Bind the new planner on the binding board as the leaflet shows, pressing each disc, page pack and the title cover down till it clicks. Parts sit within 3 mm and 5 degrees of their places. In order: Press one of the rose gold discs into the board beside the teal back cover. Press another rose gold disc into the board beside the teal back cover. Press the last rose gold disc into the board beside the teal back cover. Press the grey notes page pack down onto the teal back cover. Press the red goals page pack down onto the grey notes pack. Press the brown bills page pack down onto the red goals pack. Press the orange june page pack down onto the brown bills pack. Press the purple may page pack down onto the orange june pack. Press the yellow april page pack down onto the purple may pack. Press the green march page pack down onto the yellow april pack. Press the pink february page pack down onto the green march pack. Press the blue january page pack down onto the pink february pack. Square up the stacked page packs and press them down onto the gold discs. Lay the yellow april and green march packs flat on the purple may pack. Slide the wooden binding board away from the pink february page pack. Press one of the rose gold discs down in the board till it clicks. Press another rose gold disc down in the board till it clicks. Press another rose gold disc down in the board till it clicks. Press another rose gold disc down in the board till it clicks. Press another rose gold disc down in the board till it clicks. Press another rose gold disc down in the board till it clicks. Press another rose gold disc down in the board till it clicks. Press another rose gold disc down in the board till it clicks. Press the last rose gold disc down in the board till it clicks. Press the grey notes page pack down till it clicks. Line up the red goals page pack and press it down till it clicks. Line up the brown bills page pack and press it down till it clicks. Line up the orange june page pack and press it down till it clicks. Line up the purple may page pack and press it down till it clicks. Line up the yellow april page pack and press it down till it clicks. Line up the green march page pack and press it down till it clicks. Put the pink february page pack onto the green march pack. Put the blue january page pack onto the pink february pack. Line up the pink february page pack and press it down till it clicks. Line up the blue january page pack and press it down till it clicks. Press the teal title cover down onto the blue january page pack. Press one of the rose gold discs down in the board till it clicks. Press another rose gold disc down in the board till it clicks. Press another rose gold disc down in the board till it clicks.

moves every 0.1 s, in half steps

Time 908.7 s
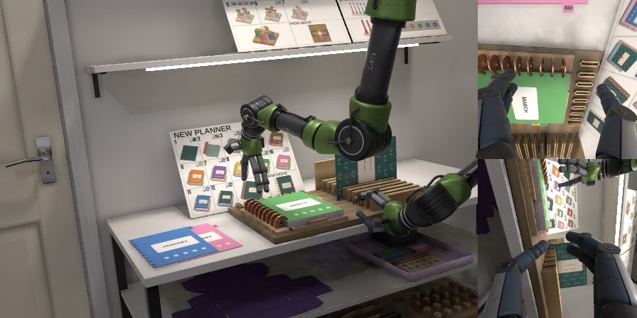C512 R576609592441493581504400494026t500478645i512521647m488521646e678556581 L504596632499600503463496593126t500573645i512429647m488429647e570553551

hold
hold
B498505500
B496515500
B494527499
B492537499
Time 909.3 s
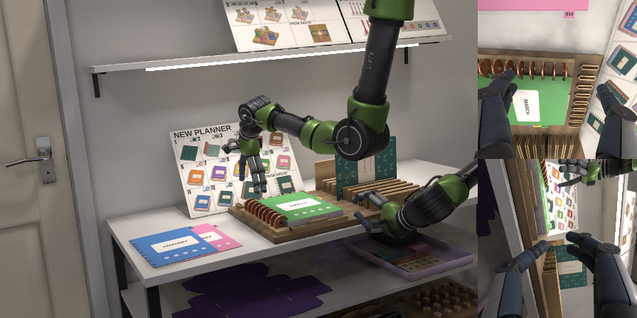C512 R573609590442493581505400495026t500478645i512521647m488521646e674556577 L501596629498600503463497593126t500573645i512429647m488429647e566553548

B489546499
B487554500
B486560499
B485564499
B484566499
